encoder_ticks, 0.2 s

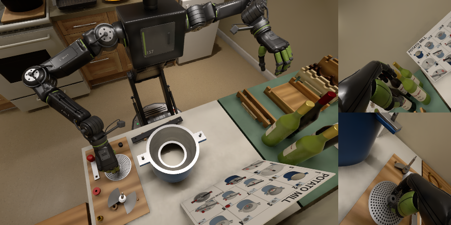R joints 44 74 -63 108 48 -47 44, 472 -364 30, 0 1 -100, 100 2 0, 7, tips 15 30 125, 15 60 126, 6 44 70, -10 40 62, -21 40 56. L joints 140 80 -120 132 55 -64 58, 472 316 339, 45 10 -89, -89 3 -45, 51, tips 15 -14 124, 21 -80 125, 4 -80 126, -13 -80 122, -28 -82 109. Torso joints 405. Base. Camera 775 -247 759, -53 24 -81, 40 91 0
2546,2895,1335,3279,2595,1516,2550,7,15,30,125,15,60,126,6,44,70,-10,40,62,-21,40,56,3646,2953,682,3544,2668,1320,2704,51,15,-14,124,21,-80,125,4,-80,126,-13,-80,122,-28,-82,109,405,0,0,2048

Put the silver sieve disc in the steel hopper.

2569,2908,1351,3306,2623,1481,2541,0,16,42,122,17,49,122,6,44,67,-10,40,59,-21,39,55,3646,2954,682,3544,2668,1320,2704,50,15,-13,124,21,-80,125,4,-80,125,-13,-80,122,-28,-82,109,405,0,0,2048
